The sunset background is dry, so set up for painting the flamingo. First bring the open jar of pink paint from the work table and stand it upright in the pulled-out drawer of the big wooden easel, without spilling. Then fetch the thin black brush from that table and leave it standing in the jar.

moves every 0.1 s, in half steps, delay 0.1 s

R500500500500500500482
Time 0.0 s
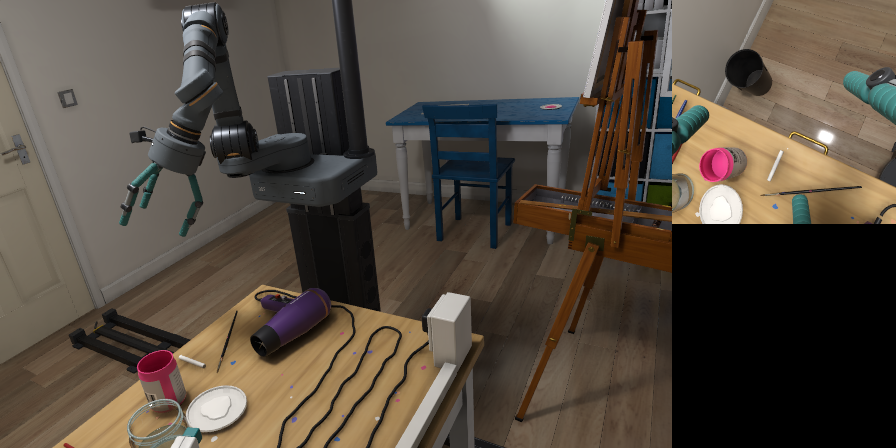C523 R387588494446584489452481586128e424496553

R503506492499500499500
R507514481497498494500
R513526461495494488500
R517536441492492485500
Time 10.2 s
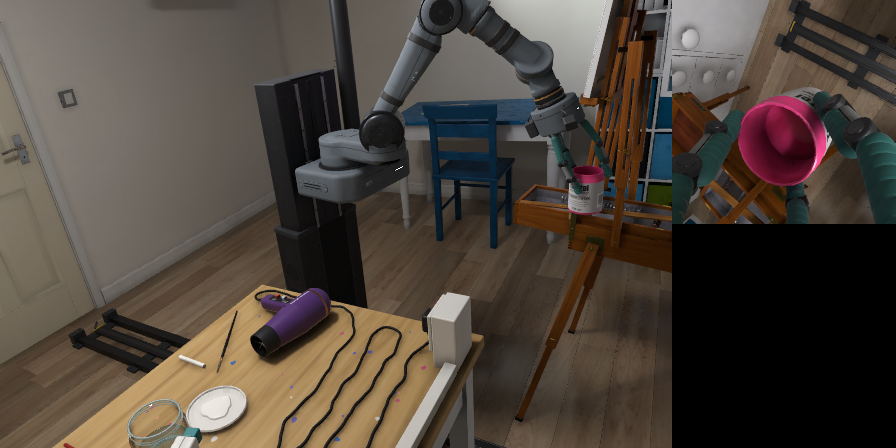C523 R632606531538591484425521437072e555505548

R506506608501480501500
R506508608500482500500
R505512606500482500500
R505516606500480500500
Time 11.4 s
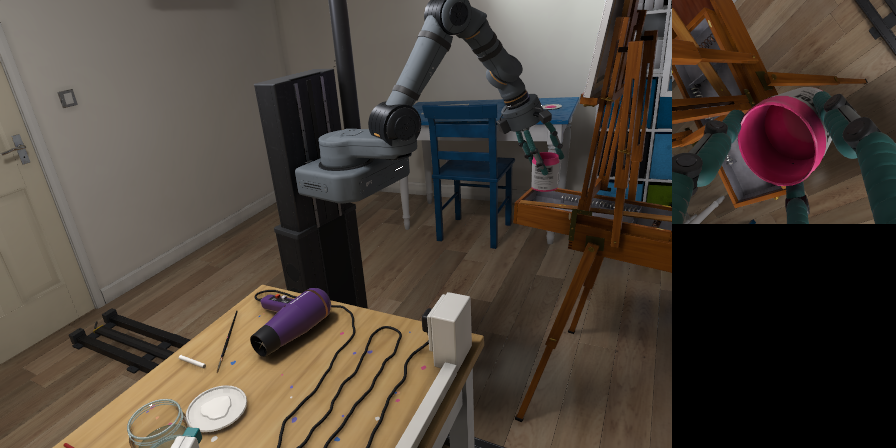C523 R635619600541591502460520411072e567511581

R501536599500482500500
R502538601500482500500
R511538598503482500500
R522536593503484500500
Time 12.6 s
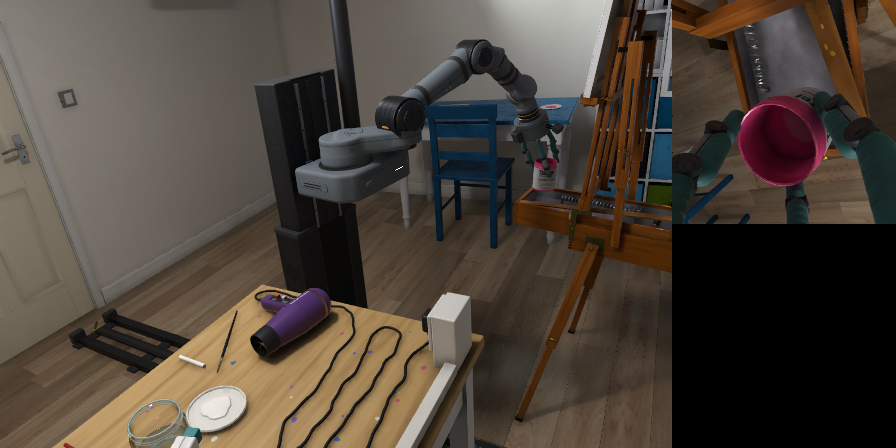C523 R660641653534593516485522404072e592545615

R519500507
R506496500
hold
hold
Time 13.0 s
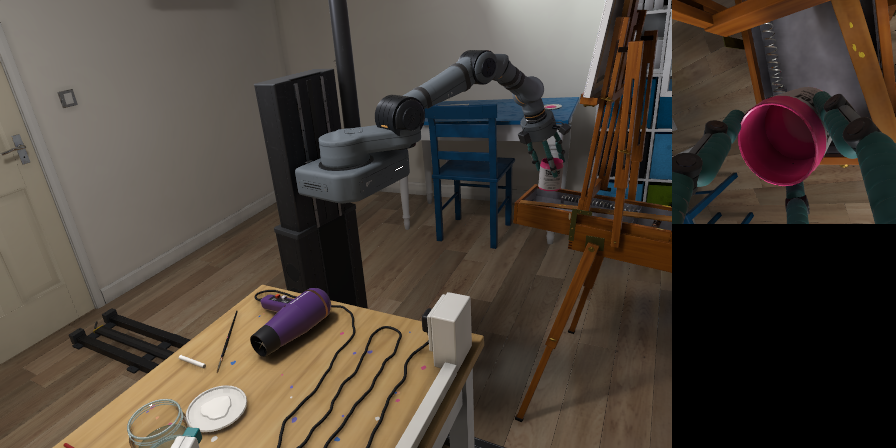C523 R663642655535592517486523404072e592548616

hold
hold
R500512497
R500530494
R500548494
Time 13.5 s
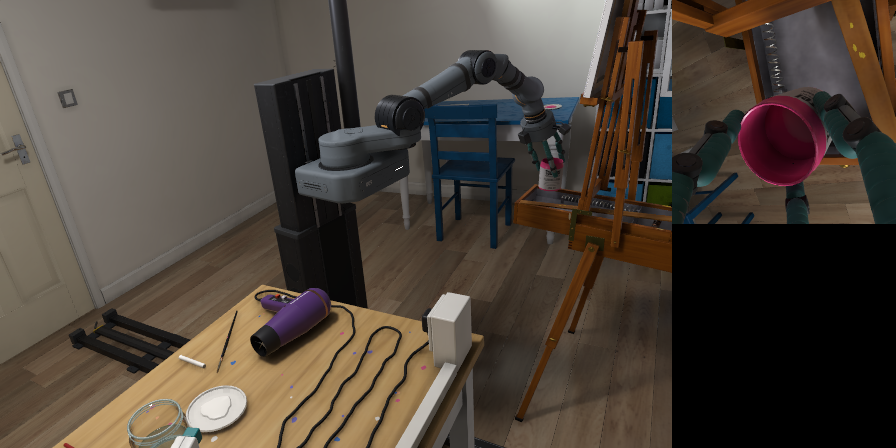C523 R663644655535592517486523404072e593550616

R502556493
R499552493
R499540496
R500526497
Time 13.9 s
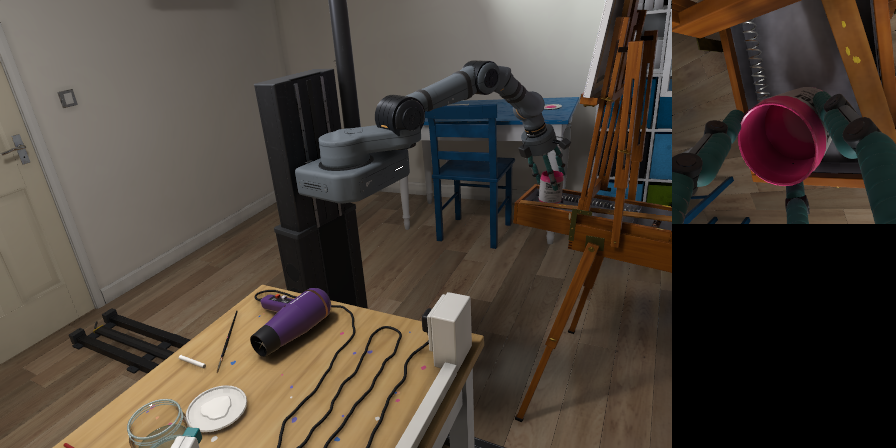C523 R664656654535592517486523404072e595557616

R499522499
R500520500
R500518500
R500508500
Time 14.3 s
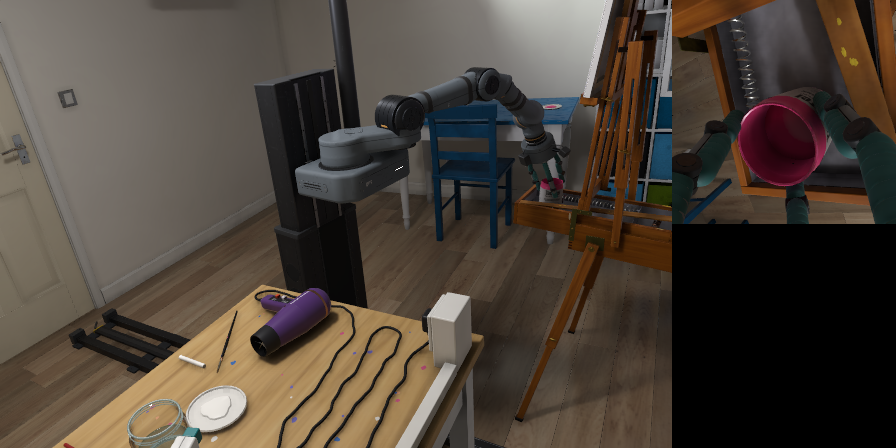C523 R664661654535592517486523404072e595561616

hold
hold
R499502499500500500506
R499500499500500500525
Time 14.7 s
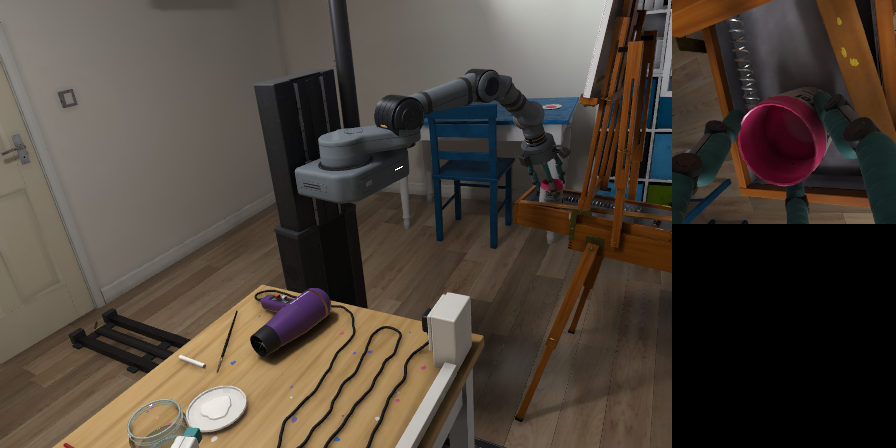C523 R664661654535592517486523404072e595561616

hold
R500498500
hold
hold
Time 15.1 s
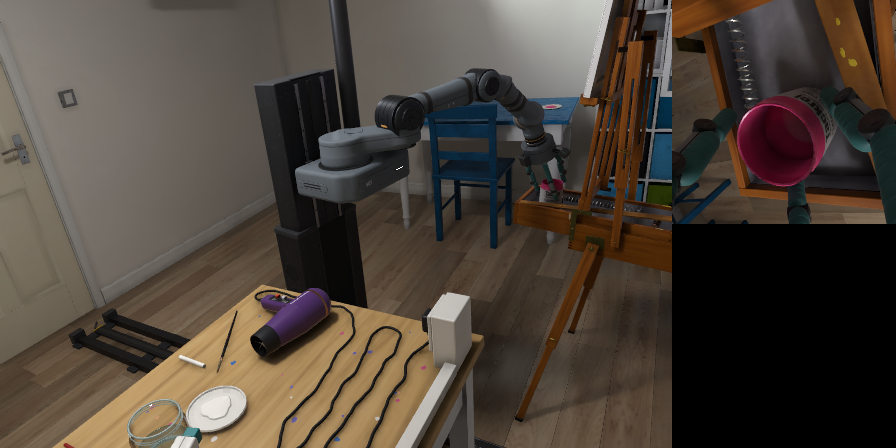C523 R664661653535592517486523404096e595561616

hold
R497496500
R493482498
R486464494
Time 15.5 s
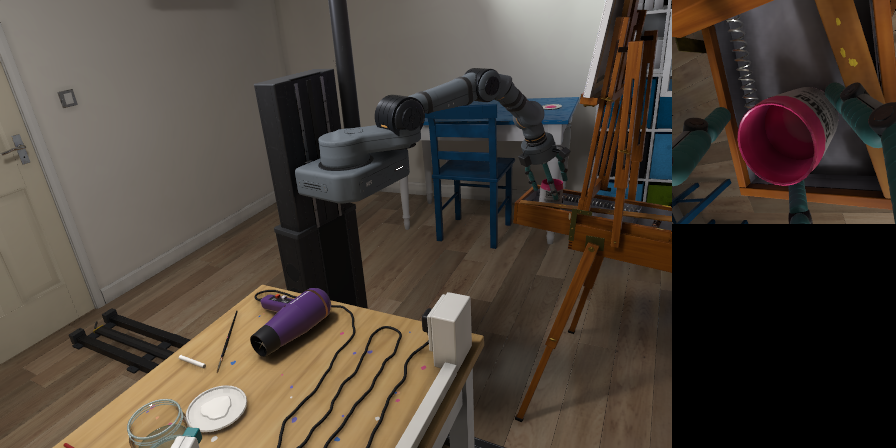C523 R663660653535592517486523404097e595559616

R475440487
R467418481500502500500
R449414468503508503500
R433420453504518504500
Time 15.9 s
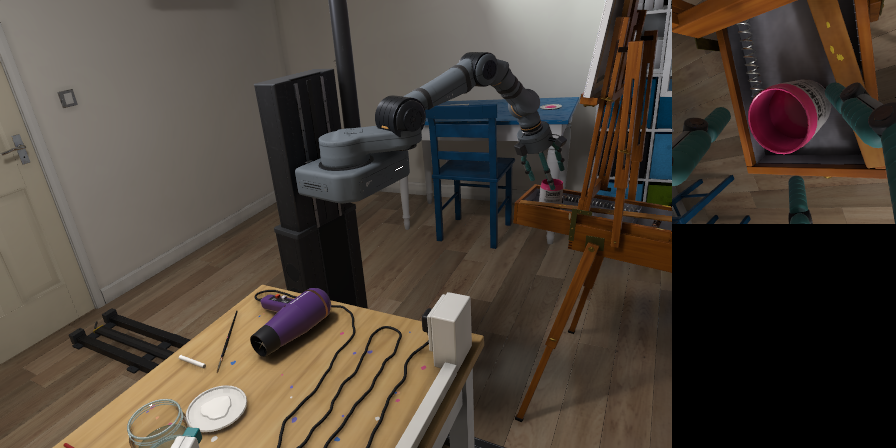C523 R657645650536592517485524404097e589540611

R420432432507528505500
R415444415510534508460
R432456392510538508460
R457464375505538506460
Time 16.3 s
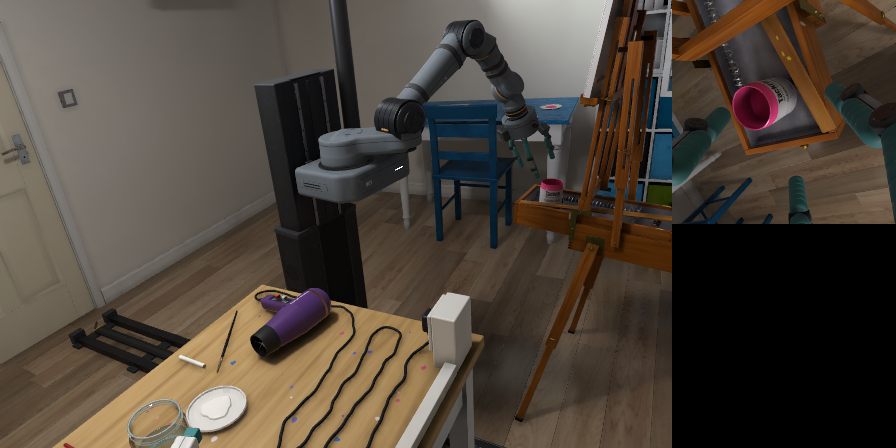C523 R641631634537592515464529412093e577521598

R479474363504536504460
R491480359503534503461
R496482358503534503500
R493482358501534504500
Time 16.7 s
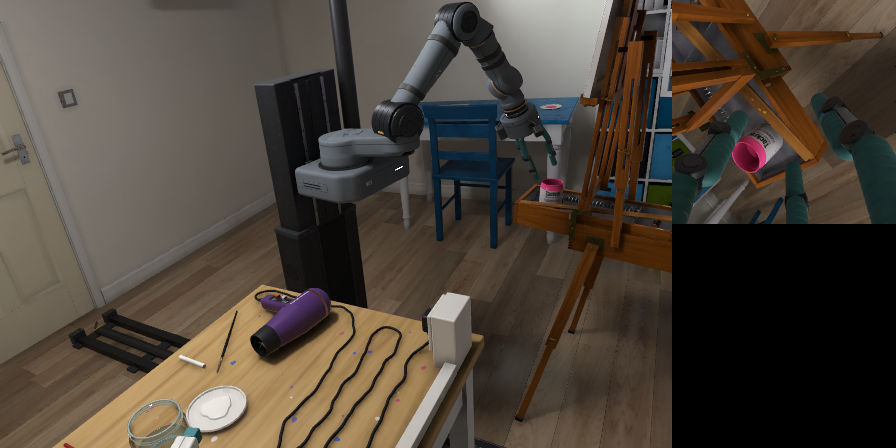C523 R637625604539592509442532425059e572513580

R487482361501532504500
R479482360501534501500
R470484363503534500500
R463484364503534500500
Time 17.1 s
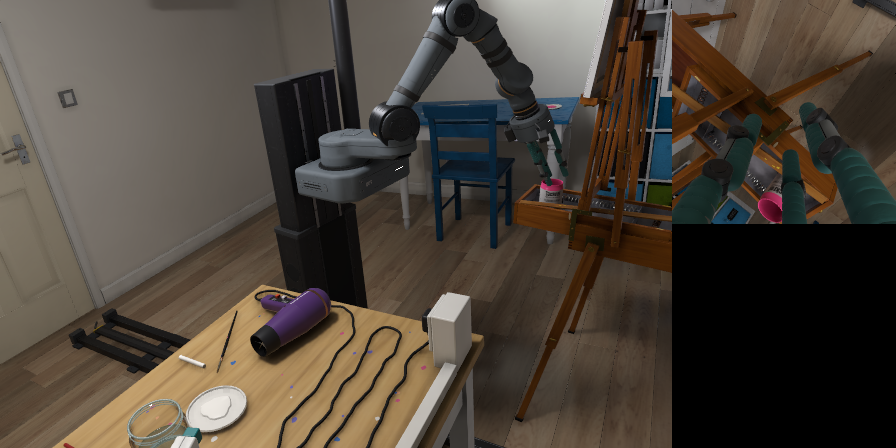C523 R633621574539592501424533443042e565508564

R457484366501534501500
R454484369501534501500
R446486371501534501500
R436486372504536502500
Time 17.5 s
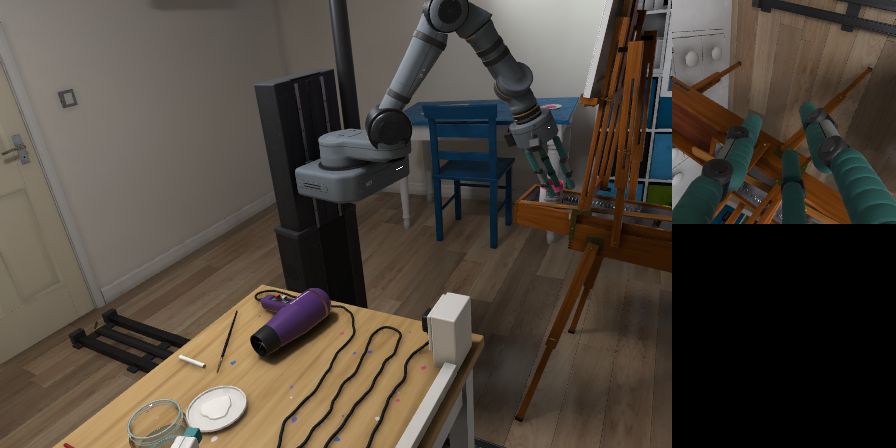C523 R624618545538592493412533465042e556505550

R428486376504536502500
R424488380503534500500
R419490387501534501500
R413490389501536501500
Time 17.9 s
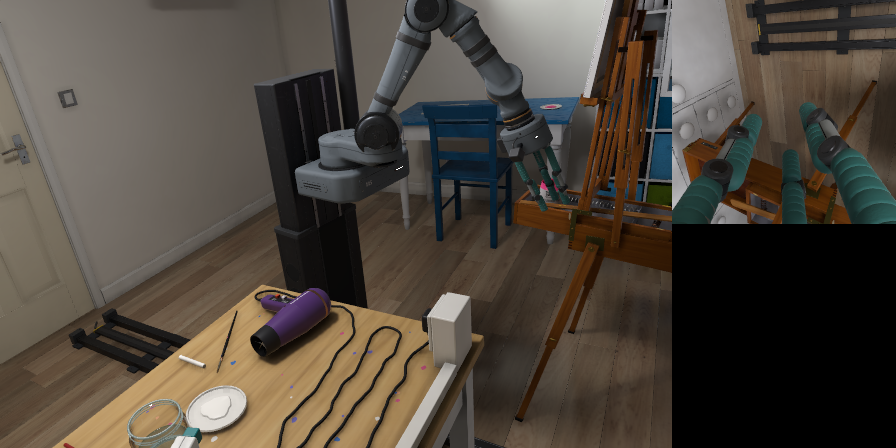C523 R608615518535593486406534491042e543502538

R406490393503536500500
R400490399503536500500
R393494405504538502500
R390494411504538502500
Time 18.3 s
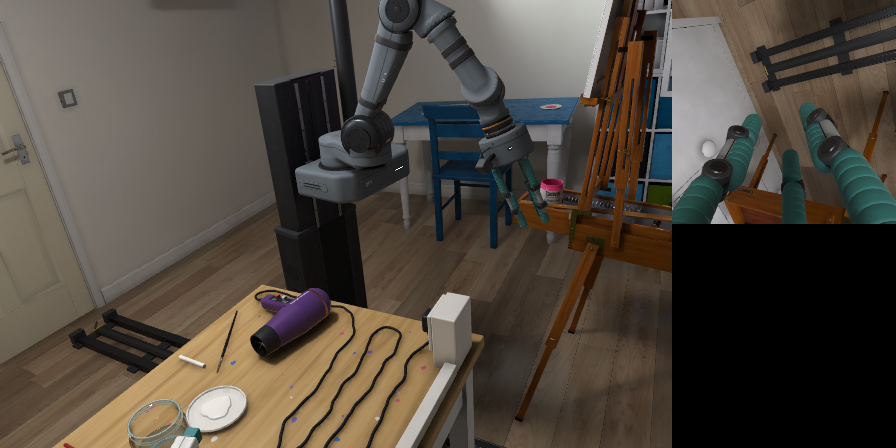C523 R587613496530593479407534517042e529501529

R385496418504536502500
R381496422504536502500
R375498430504538502500
R373498440504538502500
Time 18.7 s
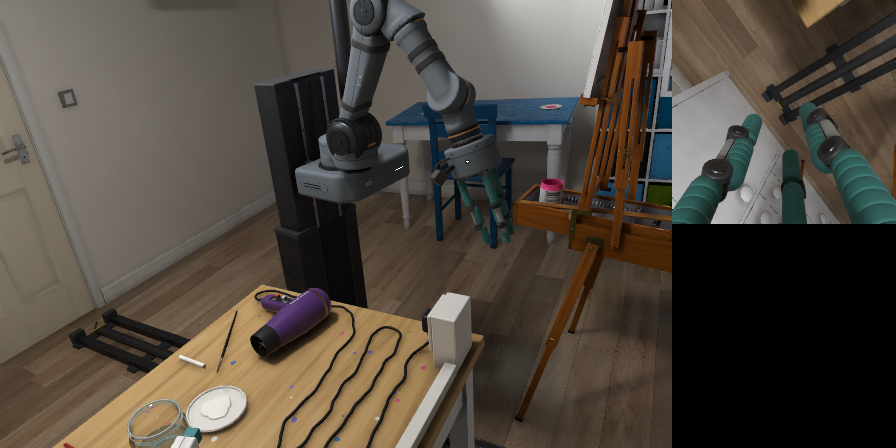C523 R562612478523594475416532544042e514500524

R368500447504538502500
R365500452504538502500
R363502459504540502500
R361504469506540500500
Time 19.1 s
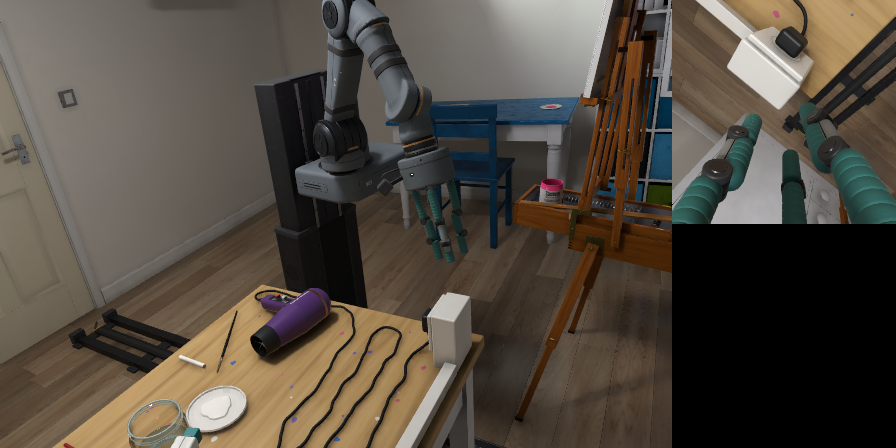C523 R533612467516595473432530567042e500499521

R361506480507540502500
R358506486507540502500
R357508494507540502500
R360510503508540500500
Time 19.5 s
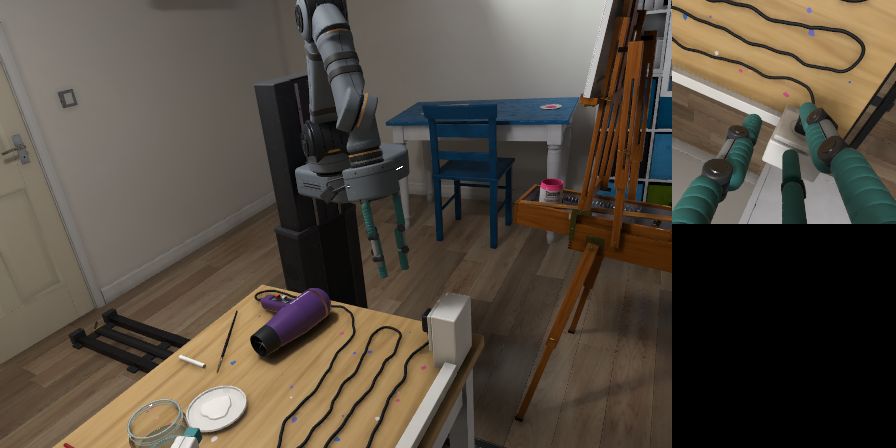C523 R502613462508596475456526586042e486499520

R361510513508540500500
R362510520508540500500
R360514530508542500500
R364516537510542499500
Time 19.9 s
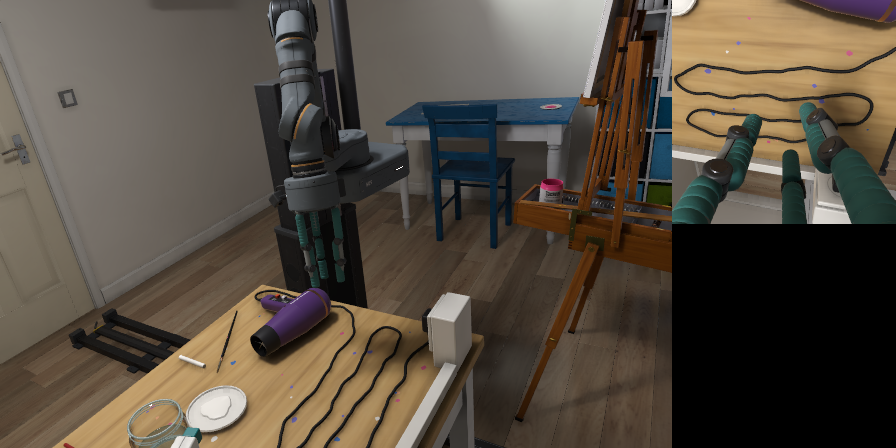C523 R472616465502598480484520597042e471500520

R367516547513542499500
R371516554513540499500
R376518563513542499500
R380522570511544498500
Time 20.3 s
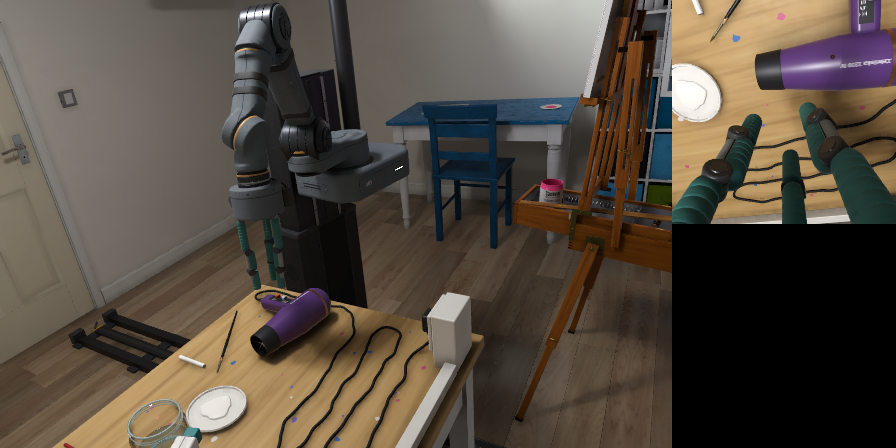C523 R443619476499599489516511598042e456503521

R386532574511542498500
R396544570511538498500
R422562554510528499500
R452572533507518499500
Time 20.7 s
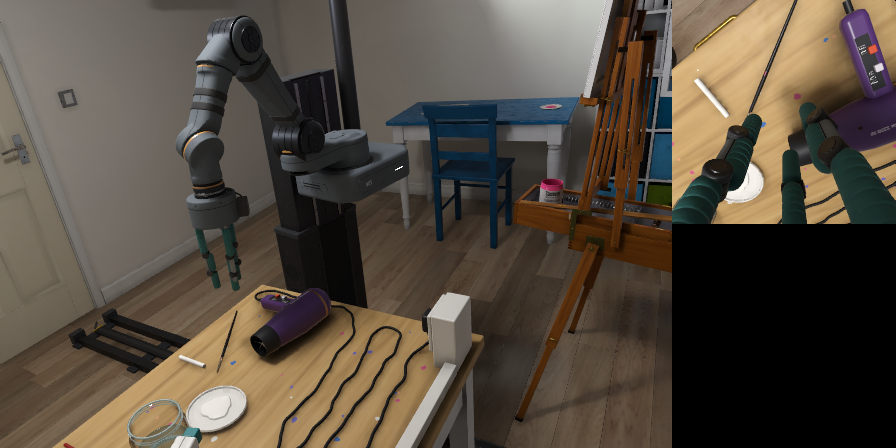C523 R419627491500600498545502589042e439509520

R481562515
R496542504500502503500
R501520501
R501506499
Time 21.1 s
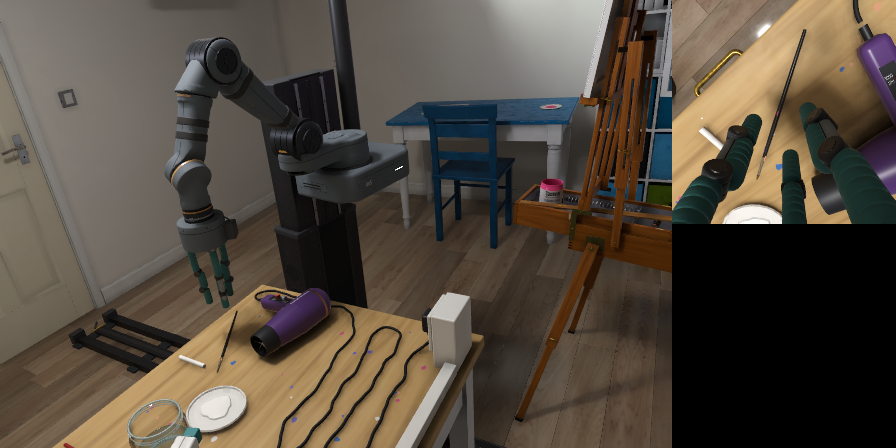C523 R415639494501600500550500587042e433514516

hold
hold
R501516499
R503534497
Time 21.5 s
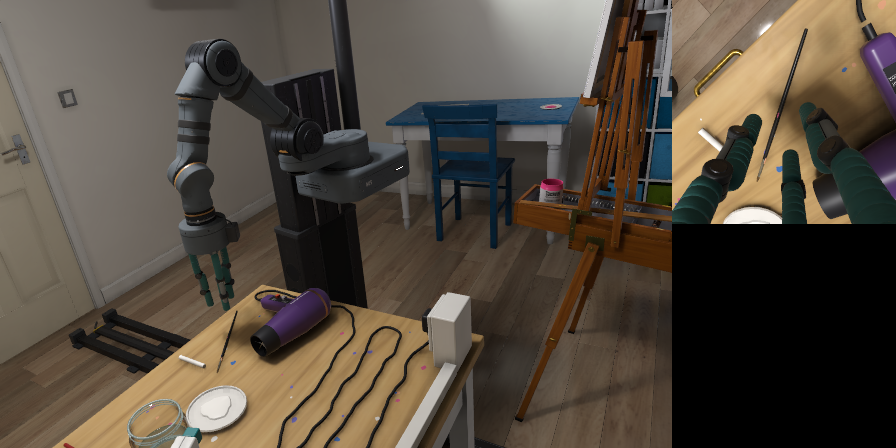C523 R415640494500600500550500587042e433515515

R505556493500502500500
R503568492
R503562494
R504546496
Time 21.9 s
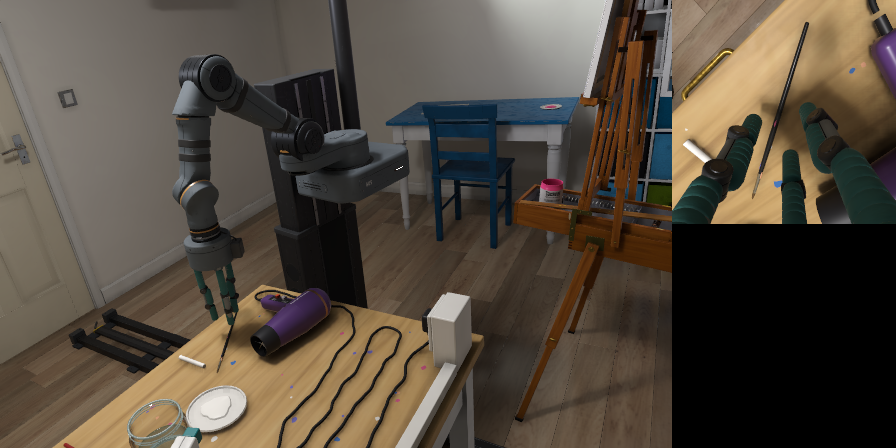C523 R416653493500600500550500586042e428525508

R503534497
R500526500
R500522500
R500518500
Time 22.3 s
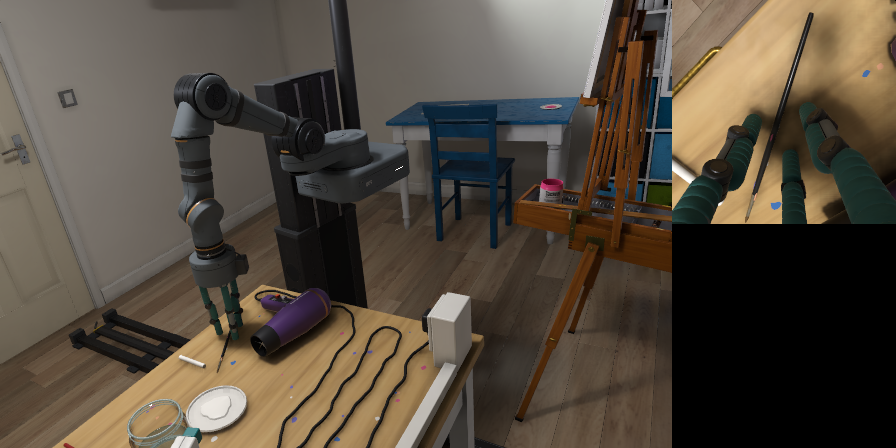C523 R416660492500600500550500586042e426530505

R500512500
R501504501
R500502500
hold
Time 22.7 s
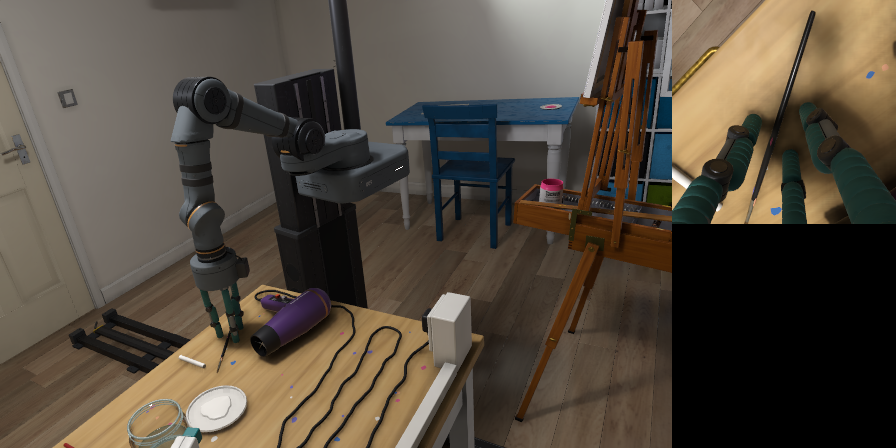C523 R416661492500600500551500586042e426530505

R500500500
hold
R500500500500500500497
R500502500
R500504500500500500460
R499504499500500500461
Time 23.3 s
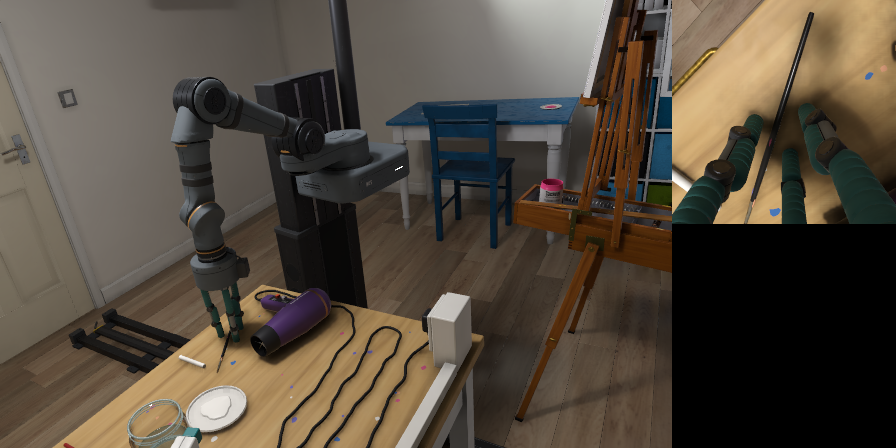C523 R417661493500600500551500586035e426531505

hold
hold
hold
hold
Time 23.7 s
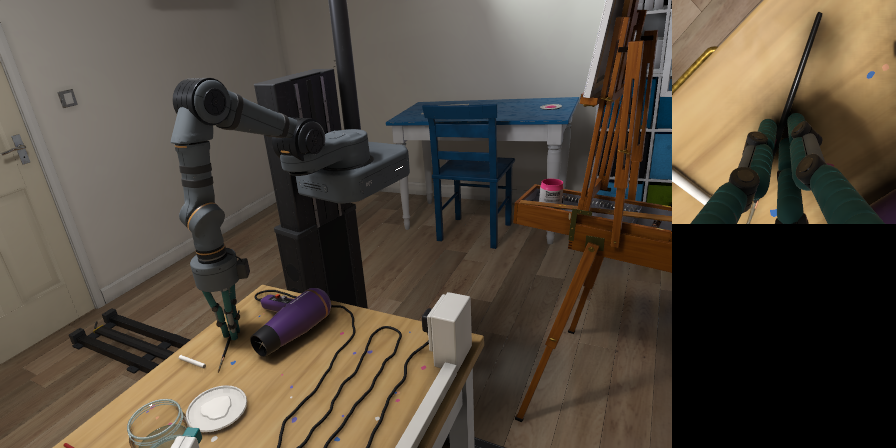C523 R416661492500600500551500586013e426531504

hold
hold
R500496500
R500484500
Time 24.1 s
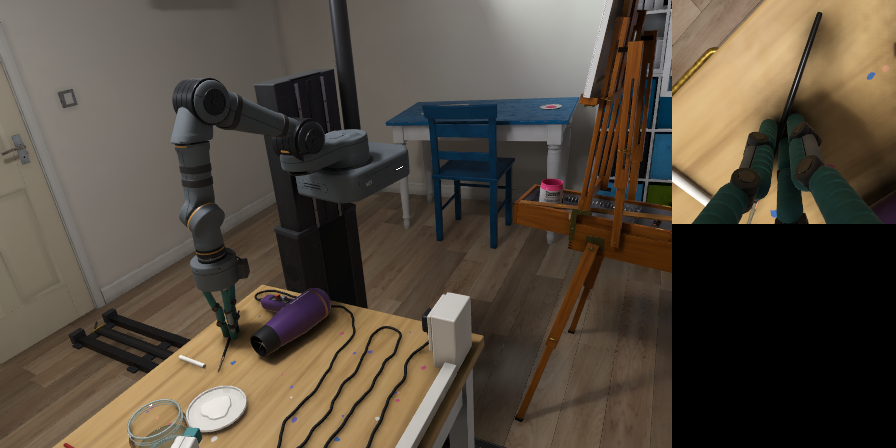C523 R416661492500600500551500586012e426531505

R500468500
R500448500
R499436499
R500434500
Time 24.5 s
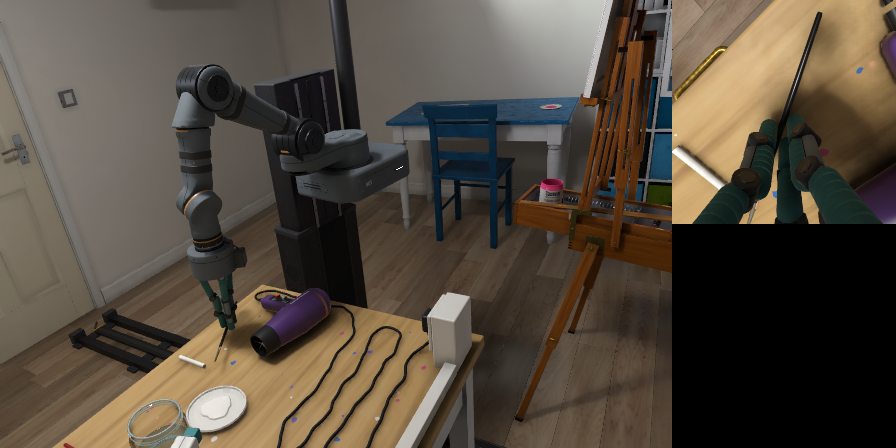C523 R416650492500600500551500586012e430522509

R500440500
R500456500
R500472500
hold
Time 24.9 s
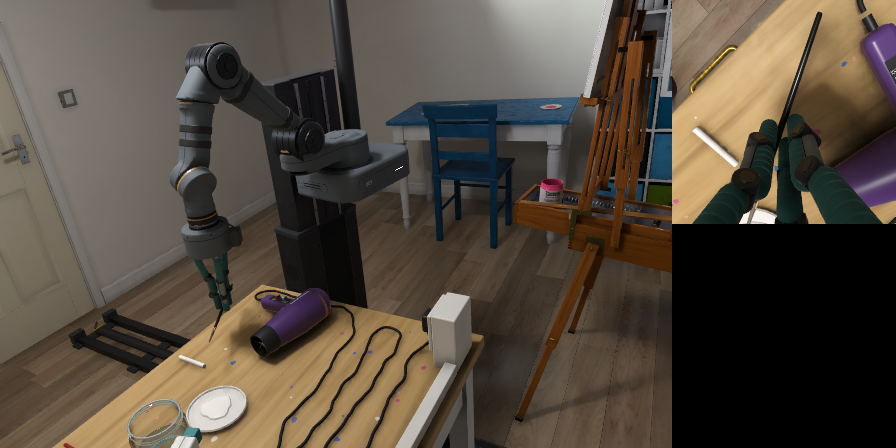C523 R416640492500600500551500586012e434515514

R500498500
hold
hold
R508486488497500503500
R518470475491502505500
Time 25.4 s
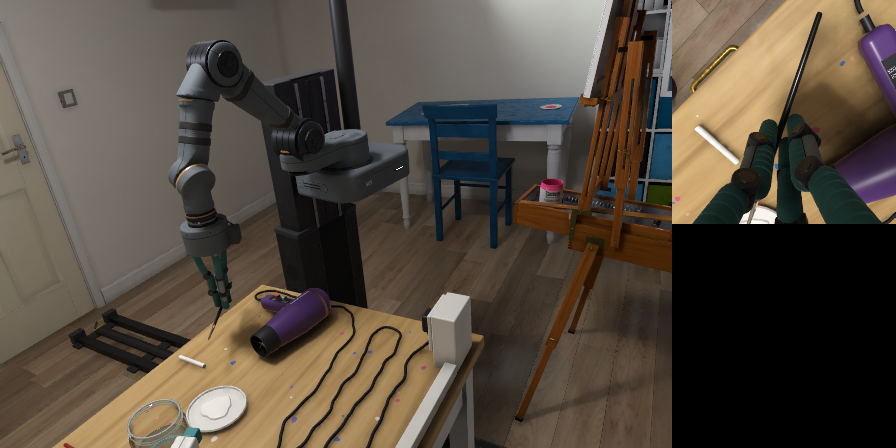C523 R416640492500600500551500586012e435514514

R536452459487504506500
R554440446483504505500
R577440439481504503500
R597448437484506501500
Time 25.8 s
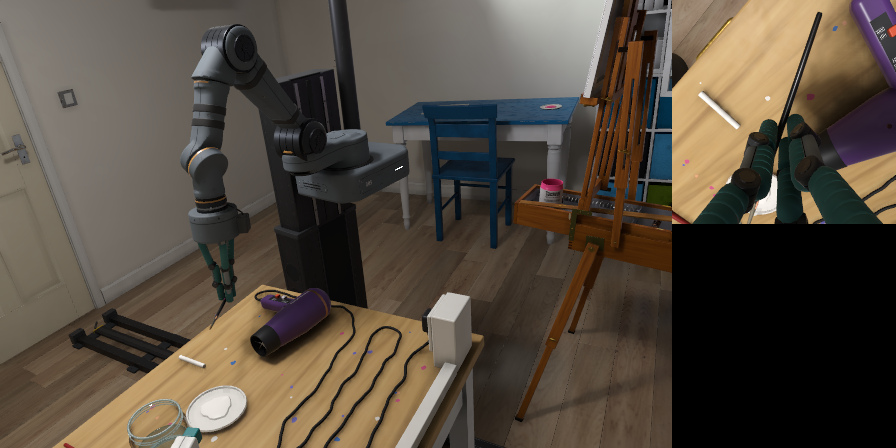C523 R426629482495599489553512584012e449506518

R609464439487506495500
R619476444491506490500
R623480451492506488500
R625482457492506488500
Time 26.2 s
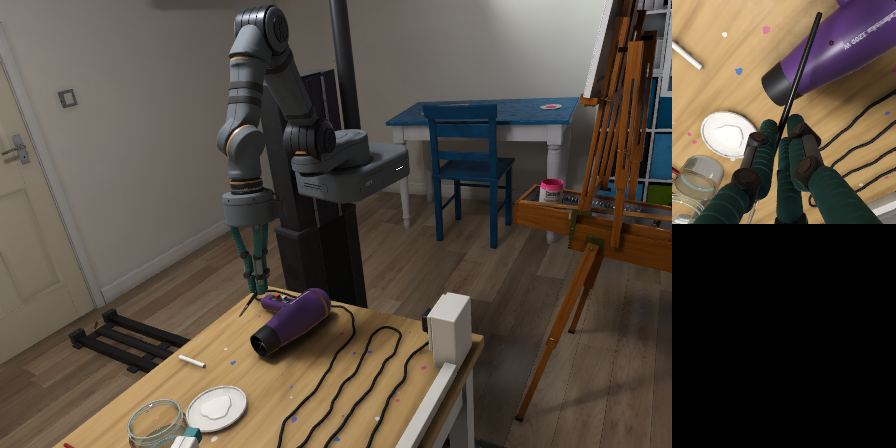C523 R450621470498598480557517580012e466502518

R628484465494506487500
R630484471495506486500
R630484480495506486500
R632484485497506484500
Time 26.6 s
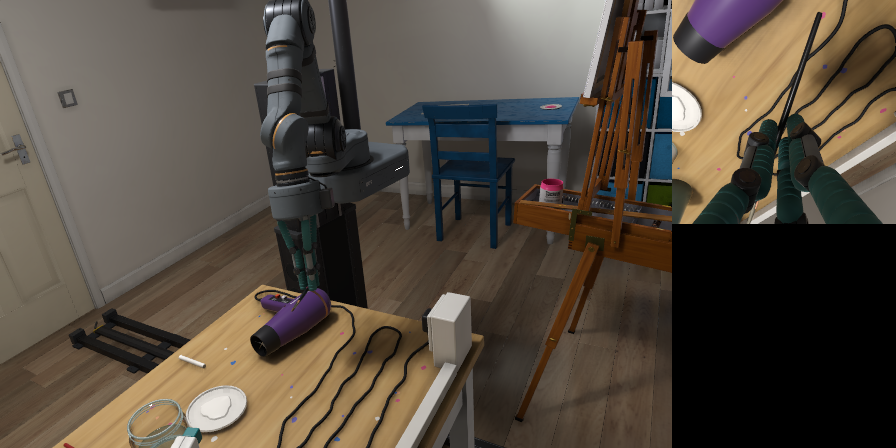C523 R478618463505597476563515576012e480500517

R635484494497504484500
R635484500498504483500
R631486508500504482500
R632488515500504482500
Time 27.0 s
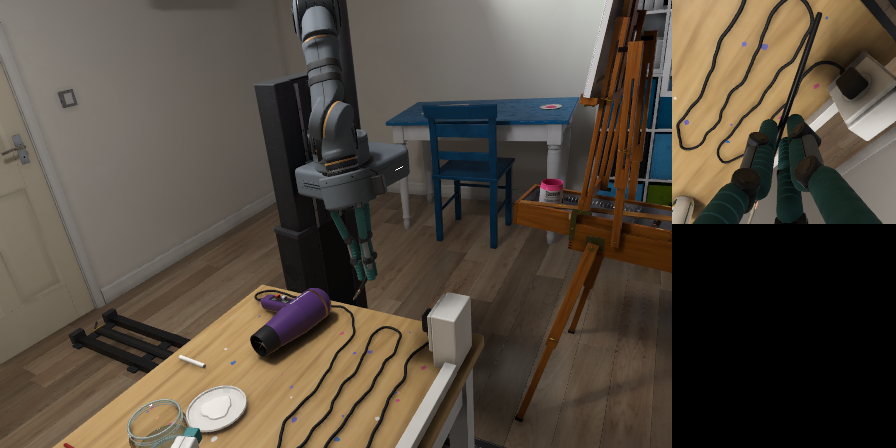C523 R507614462515595474567510573012e493499519

R632488521501504480500
R632486526502504482500
R630486536505504482500
R627488542505504482500
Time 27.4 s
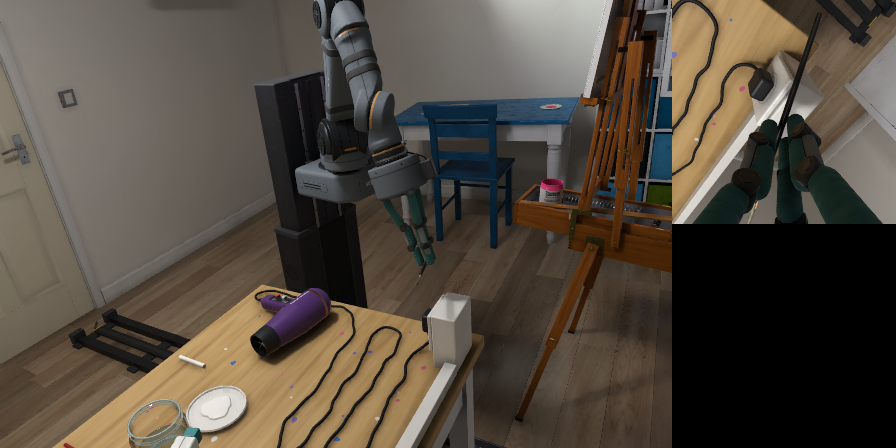C523 R536612468526593474571500571012e504498523

R625490549507502481500
R622490554508502482500
R620488561511502482500
R616488565511502482500
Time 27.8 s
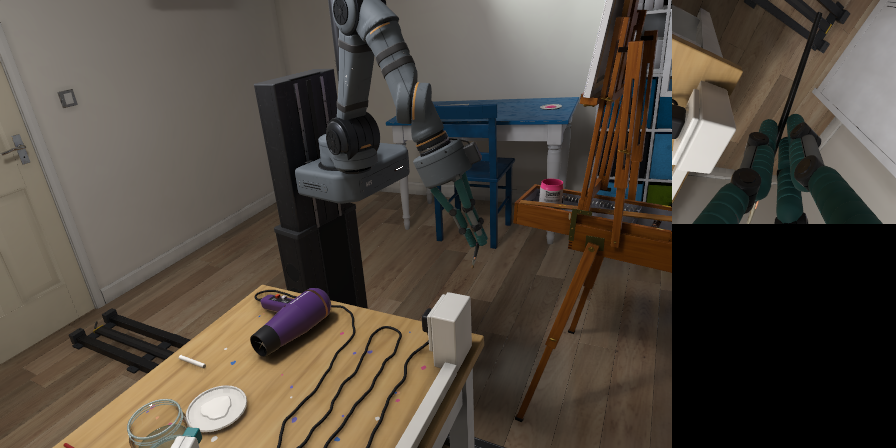C523 R563610479537590479572487568012e514498526

R612490574512502484500
R606492579515502484500
R603492584515502484500
R602492589515500484500
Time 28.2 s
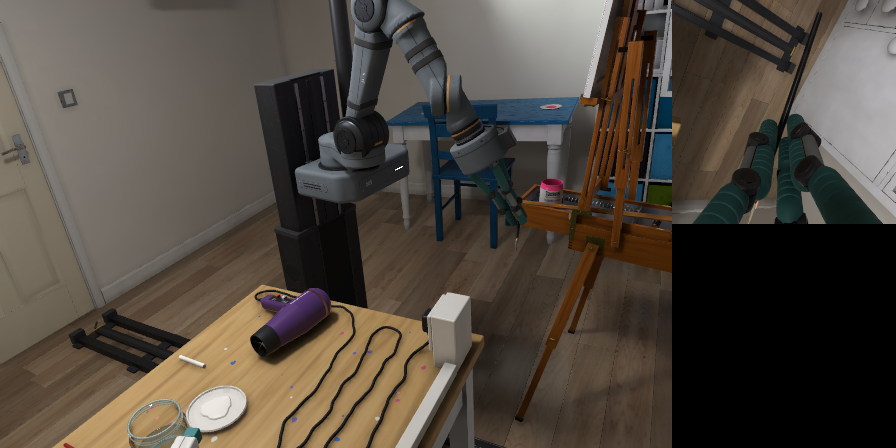C523 R586609496546588486571472564012e524499530

R596492594516500485500
R591492598518500487500
R587494602519500488500
R581494607520500490500
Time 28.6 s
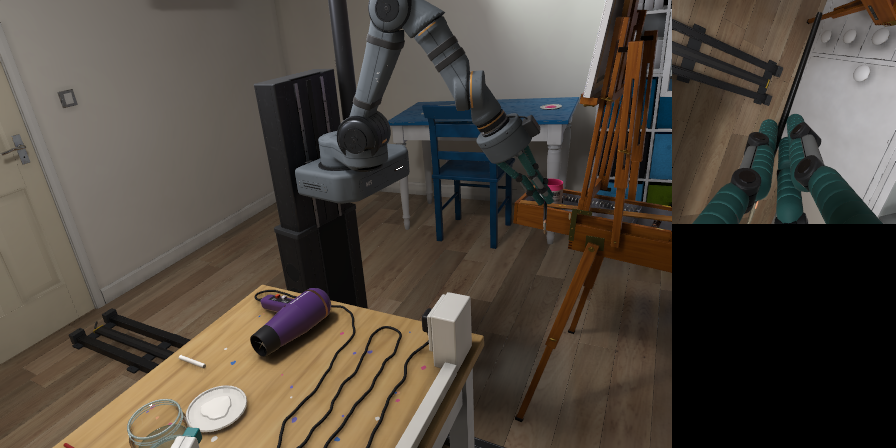C523 R607607517554584496569458559012e533501534

R575494610520498490500e545508529
R571494611522498491500
R566498615523500493500
R559498619523500493500
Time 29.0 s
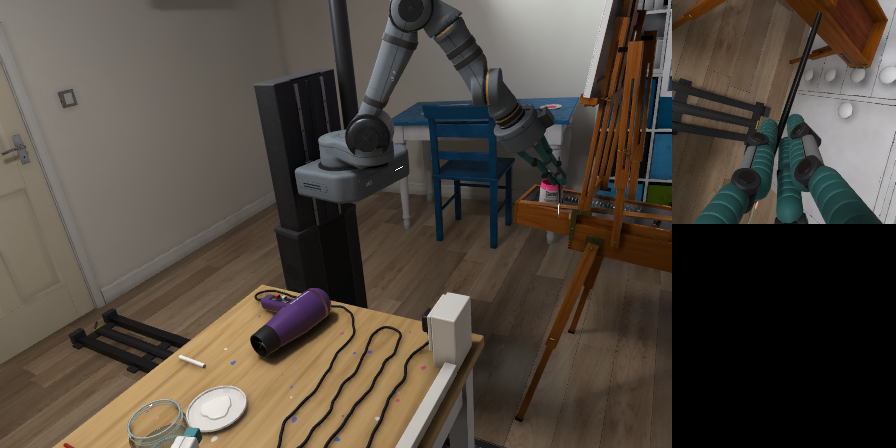C523 R623607542559580510566445552012e543503541

R550498624522498494500
R546496625523498495500
R542498630524498497500
R536500629524496500500
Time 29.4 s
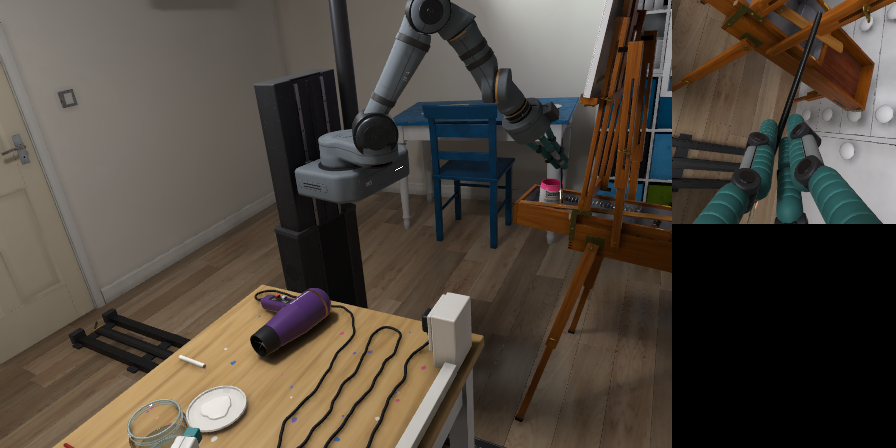C523 R634606569562575523564435541012e552506551

R529500627524496500500
R525500629524496500500
R516502631524498503500
R510502634524496505500
